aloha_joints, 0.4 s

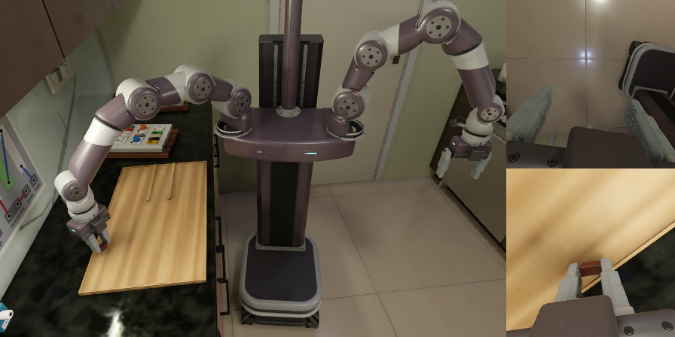R joints 44 56 19 58 0 47 -112, 426 -548 34, -1 0 -100, 93 -37 -1, 27. L joints 70 13 33 99 0 35 -70, 181 525 138, 0 0 -100, 0 -100 0, 94. Torso joints 761. Base. Camera 1007 -50 770, -79 -6 -61, -6 100 -2
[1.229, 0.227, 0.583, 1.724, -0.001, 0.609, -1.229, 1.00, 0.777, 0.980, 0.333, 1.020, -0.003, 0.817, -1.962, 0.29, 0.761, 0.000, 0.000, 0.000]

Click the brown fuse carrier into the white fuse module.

[1.229, 0.228, 0.583, 1.723, 0.000, 0.609, -1.229, 1.00, 0.778, 0.965, 0.334, 1.030, 0.001, 0.819, -1.966, 0.00, 0.761, 0.000, 0.000, 0.000]
